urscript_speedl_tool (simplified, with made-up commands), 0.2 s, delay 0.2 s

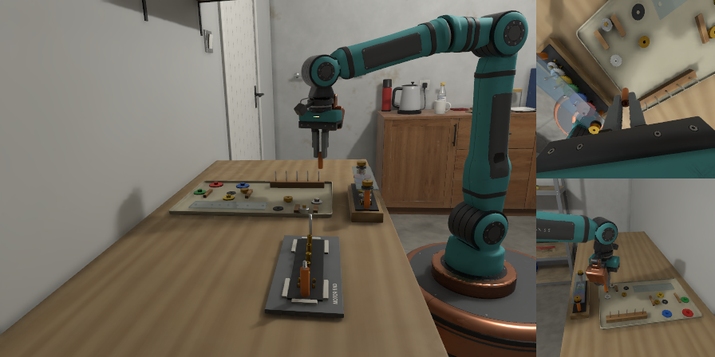R 138 226 1028, 0 100 1, -86 -1 52, 12. Camera 1160, -1 27 96, 100 5 0

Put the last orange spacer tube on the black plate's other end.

speedl(in_tool([0.225, -0.079, 0.000, 0.00, 0.00, 0.00]), a=5)
rq_move(254)
